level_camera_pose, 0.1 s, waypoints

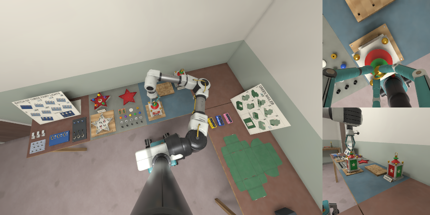R -71 896 400, 0 100 0, 72 0 -70, 15, tips 0 -14 199, 12 6 199, -12 8 200. Base. Camera 1142, 0 93 36, 100 0 0
R482724350500600500572500430015t500500500i500500500m500500500 B500500500

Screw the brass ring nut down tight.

R483724350500600500566500425021i501521502m506488496
